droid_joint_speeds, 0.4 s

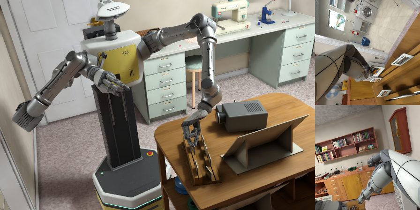R joints 51 58 -10 139 -144 83 -78, 572 -137 413, 63 63 -46, 78 -46 43, 104, tips 9 -10 133, 25 112 135, 7 113 135, -11 113 131. L joints 111 42 -129 79 -153 -30 -140, 727 75 138, 50 -22 -84, 25 96 -11, 0, tips 17 -43 134, 18 -57 136, 7 -47 76, -11 -44 68. Torso joints 674. Base. Camera 1604 -479 955, -78 36 -51, 46 88 -8

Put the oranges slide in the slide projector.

[0.00, 0.00, 0.00, 0.00, 0.00, 0.00, 0.00, 0.00, 0.000, 0.000, 0.000, 0.000, 0.000, 0.000, 0.000, 0.000, 0.000, 0.000, 0.000, 0.000, 0.40, 0.15, -0.15, 0.48, 0.34, 0.70, 0.26, 1.00, 0.000, 0.000, 0.000, 0.000, 0.000, 0.000, 0.000, 0.000, -0.013, 0.000, -0.003, -0.010, 0.000, 0.000, 0.000, 0.000]
